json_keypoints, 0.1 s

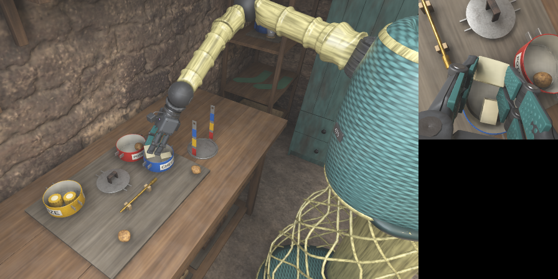R 765 -156 129, 43 20 -88, 40 -92 -1, 38. Base. Camera 534 633 824, 2 -77 -63, -100 -6 4
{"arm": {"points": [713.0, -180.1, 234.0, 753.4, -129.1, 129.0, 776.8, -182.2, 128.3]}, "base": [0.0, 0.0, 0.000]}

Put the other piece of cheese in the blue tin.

{"arm": {"points": [713.2, -205.6, 226.8, 755.6, -156.7, 121.9, 776.7, -209.3, 121.2]}, "base": [0.2, 0.0, 0.000]}
